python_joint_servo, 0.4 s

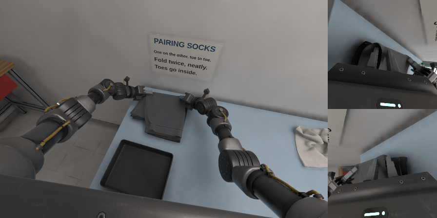R joints 32 -7 -4 50 -26 -30 45, 713 -24 860, 64 51 -57, 1 -75 -66, 22. L joints 49 19 -48 35 -38 9 80, 729 188 859, 55 -61 -57, -13 -74 66, 22. Torso joints 864. Base. Head 8 54. Camera 122 11 1550, 58 8 -81, 14 -99 0
right.servo_j([0.553, -0.130, -0.074, 0.878, -0.462, -0.530, 0.788])
right.gripper.move(0.022)
left.servo_j([0.849, 0.329, -0.832, 0.611, -0.665, 0.149, 1.388])
left.gripper.move(0.022)
torso.move(0.864)
base.move(0.000, 0.000, 0.000)
head.move(0.138, 0.941)

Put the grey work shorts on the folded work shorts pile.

right.servo_j([0.536, -0.120, -0.068, 0.913, -0.478, -0.545, 0.796])
left.servo_j([0.843, 0.347, -0.825, 0.631, -0.673, 0.147, 1.389])
head.move(0.136, 0.941)
